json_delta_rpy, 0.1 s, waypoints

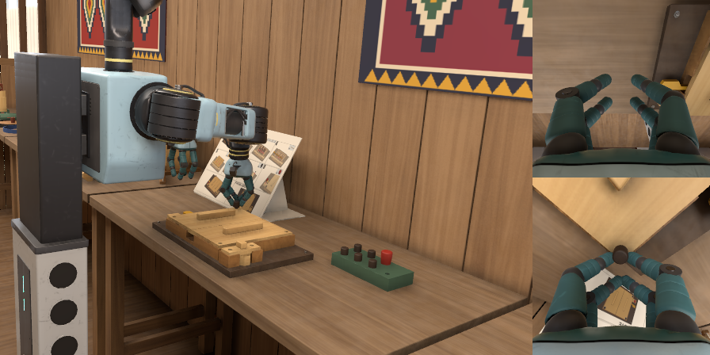R 487 138 876, 6 4 -100, -71 71 -2, 12, tips 18 -15 130, 19 13 130, -19 6 128, -19 -4 128. L 381 300 934, 0 0 -100, 0 -100 0, 25, tips 18 20 131, 19 -21 131, -19 -21 131, -19 21 131. Base. Camera -431 -1203 1313, 59 78 -22, 80 -59 6

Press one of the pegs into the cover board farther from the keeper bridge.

{"right": {"position": {"x": 0.0, "y": -0.5, "z": -10.0}, "rotation": {"roll": 0.2, "pitch": -0.2, "yaw": 0.0}, "grip": 0.00, "thumb": {"thumb_x": 0.0, "thumb_y": 23.6, "thumb_z": -12.3}, "index": {"index_x": 1.0, "index_y": -36.1, "index_z": -24.2}, "middle": {"middle_x": 0.0, "middle_y": -28.2, "middle_z": -20.4}, "ring": {"ring_x": 0.0, "ring_y": 27.9, "ring_z": -20.5}}, "left": {"position": {"x": 0.5, "y": -0.7, "z": 0.1}, "rotation": {"roll": 0.1, "pitch": 0.8, "yaw": 0.0}, "thumb": {"thumb_x": 0.0, "thumb_y": 0.2, "thumb_z": 0.1}, "index": {"index_x": 0.0, "index_y": 0.1, "index_z": 0.1}, "middle": {"middle_x": 0.0, "middle_y": 0.5, "middle_z": -0.1}, "ring": {"ring_x": 0.0, "ring_y": -0.1, "ring_z": 0.1}}, "base": {"forward": -0.1, "left": -0.1, "turn_left": 0.0}}
